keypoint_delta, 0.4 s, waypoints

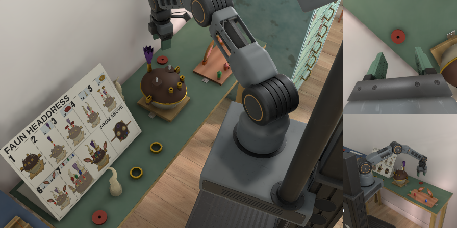R -39 1040 1216, 0 100 -1, 45 -1 -89, 62. Base. Camera 1152, 0 78 63, 100 0 0

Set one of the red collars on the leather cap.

R500576505502500503497502501
